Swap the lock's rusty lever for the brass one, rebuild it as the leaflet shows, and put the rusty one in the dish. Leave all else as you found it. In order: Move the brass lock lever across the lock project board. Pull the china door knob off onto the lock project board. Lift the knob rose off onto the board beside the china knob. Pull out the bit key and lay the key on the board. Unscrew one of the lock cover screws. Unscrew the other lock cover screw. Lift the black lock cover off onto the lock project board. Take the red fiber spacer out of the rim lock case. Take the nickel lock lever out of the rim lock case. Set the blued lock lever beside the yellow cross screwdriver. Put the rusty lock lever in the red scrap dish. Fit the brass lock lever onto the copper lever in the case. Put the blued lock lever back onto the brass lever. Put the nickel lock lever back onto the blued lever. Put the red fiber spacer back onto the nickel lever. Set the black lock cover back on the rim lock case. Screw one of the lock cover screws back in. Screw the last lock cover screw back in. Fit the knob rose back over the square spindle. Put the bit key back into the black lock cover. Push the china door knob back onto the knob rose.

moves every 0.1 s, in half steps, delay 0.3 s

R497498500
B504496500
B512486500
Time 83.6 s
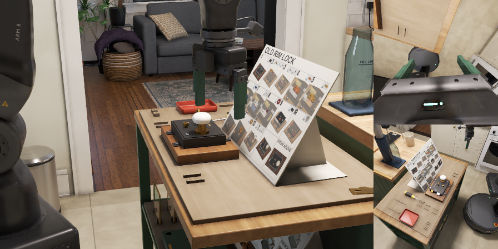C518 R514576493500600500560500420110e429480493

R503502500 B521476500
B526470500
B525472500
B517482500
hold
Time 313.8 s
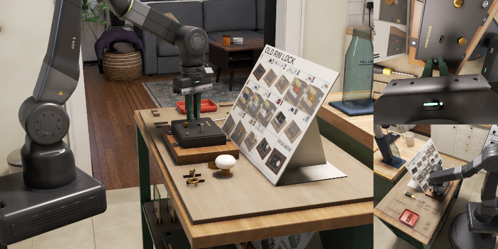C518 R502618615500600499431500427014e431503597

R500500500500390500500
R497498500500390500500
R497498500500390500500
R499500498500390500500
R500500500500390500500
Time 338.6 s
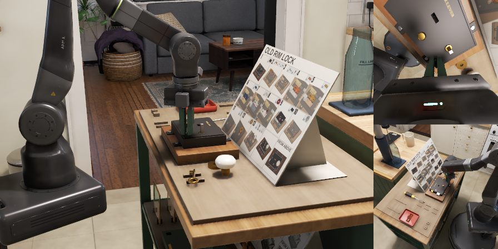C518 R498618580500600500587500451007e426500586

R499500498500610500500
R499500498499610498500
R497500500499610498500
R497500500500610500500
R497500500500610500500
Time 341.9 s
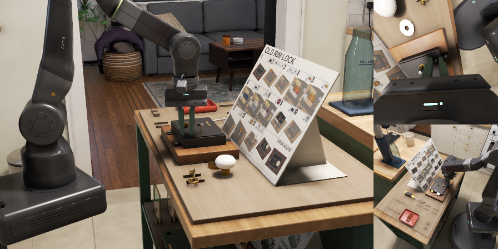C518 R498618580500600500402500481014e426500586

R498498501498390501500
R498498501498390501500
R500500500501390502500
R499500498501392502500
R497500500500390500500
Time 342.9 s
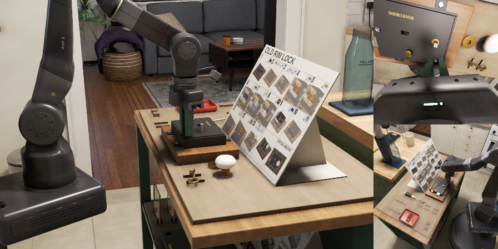C518 R498618580500600500565500424014e426500586

R499498498500390500500
R499498498500390500500
R498498501500390500500
R498500501500390500500
R498500501500390500500
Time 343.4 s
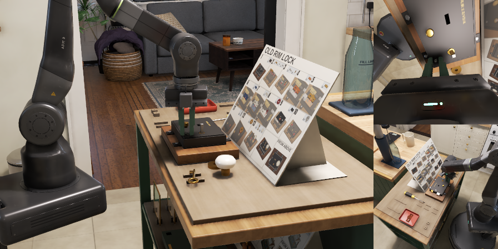C518 R498618580500600500598500518014e426500586

R500500500500390500500
R500498500500398500500
R497498500500436500500
hold
hold
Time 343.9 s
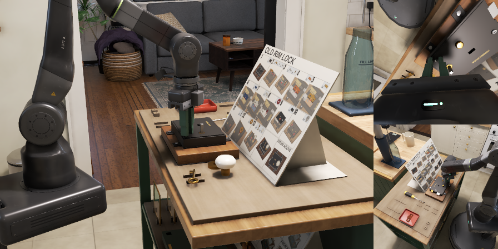C518 R498618580500600499536501593014e427500586

R500500500500500500486
hold
hold
hold
hold
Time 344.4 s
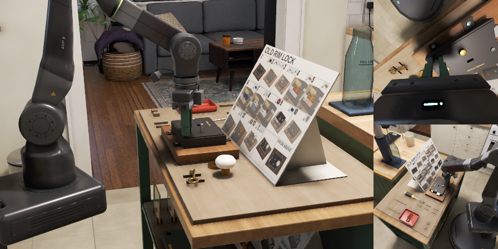C518 R498618580500600499526501596014e427500586

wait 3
R497500500500548500500
R497500500500594500500
R497500500500608500500
R497498500500610500500
R497498500499610498500
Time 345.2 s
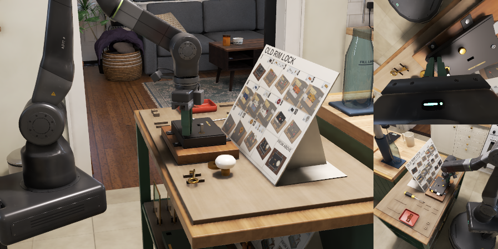C518 R498618580500600500549500587007e427500586

R498498501499610498500
R498498501500610500500
R498498501500610500500
R498498501500610500500
R500498500500610500500
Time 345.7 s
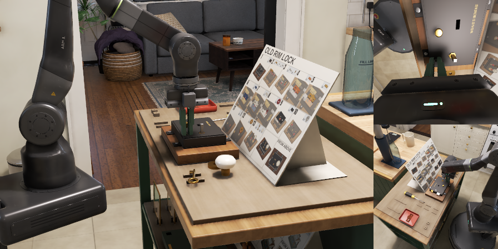C518 R498618580500600499600500502007e426500586

R500498500500610500500
R500498500502610499500
R500498500500610497500
R500498500499610498500
R500498500500610500500
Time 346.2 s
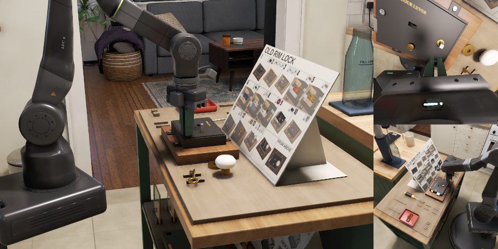C518 R497618580499600500552500414007e427500586

R500498500500610500500
R500498500499610498500
R500498500499610498500
R499498498499610498500
R499498498500612500500
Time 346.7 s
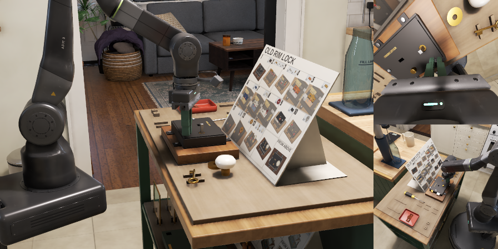C518 R497618580499600500452499412007e427500586

R499498498500612500500
R499498498499610498500
R499498498499610498500
R499498498499610498500
R499498498499610498500
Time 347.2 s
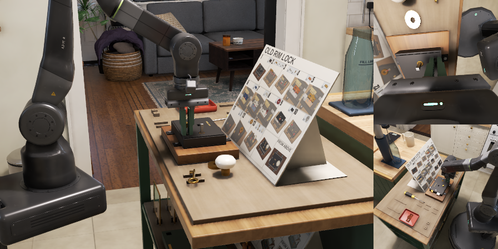C518 R498618580499600500400499498007e427500586

R499498498499602498510
R499498498500564500507
R499498498500522500500
hold
hold
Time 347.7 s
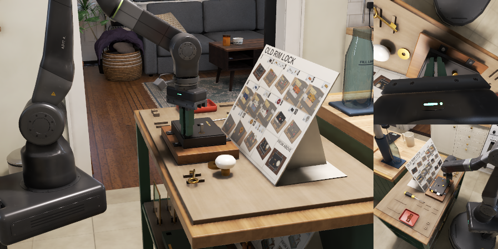C518 R498618580500600500442500581007e427500586

hold
hold
hold
R498500501500454500500
R498500501500408500500
R498498501500392500500
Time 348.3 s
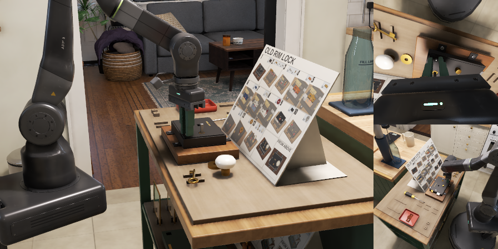C518 R498618580500600500445500584014e427500586

R497498500500390500500
R497500500500390500500
R498500501500390500500
R500498500500390500500
R500498500500390500500
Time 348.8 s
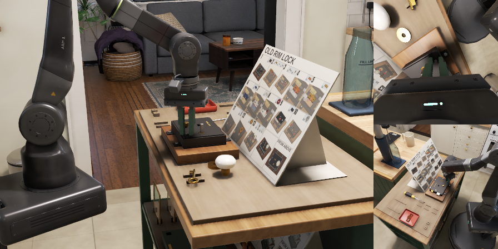C518 R497618580500600500400500503014e426500586

R497500500500390500500
R498500501500390500500
R500498500498390501500
R500498500498390501500
R497500500500390500500
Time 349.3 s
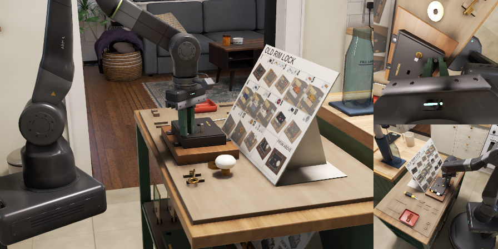C518 R497618580500600500448500415014e426500586

R497500500501390502500
R498500501500390500500
R500500500500390500500
R497498500500390500500
R498498501500390500500
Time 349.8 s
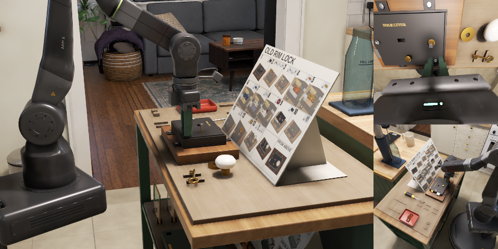C518 R498618580500600500547500412014e426500586

R498498501500390500500
R500500500500390500500
R500500500500390500500
R498500501500390500500
R497498500500390500500
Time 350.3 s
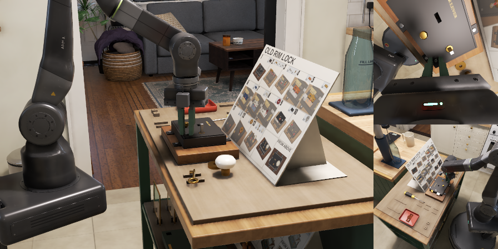C518 R498618580500600500600500497014e426500586

R497498500500390500500
R500498500500390500500
R500500500500398500500
R498500501500436500500
hold
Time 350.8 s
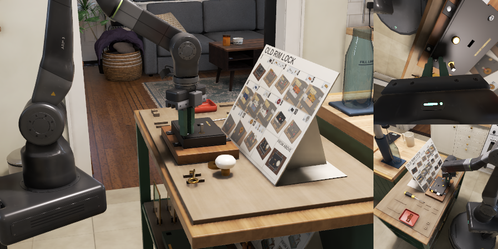C518 R498618580500600500553500585014e426500586

hold
R499500498500500500486
hold
hold
R498498501
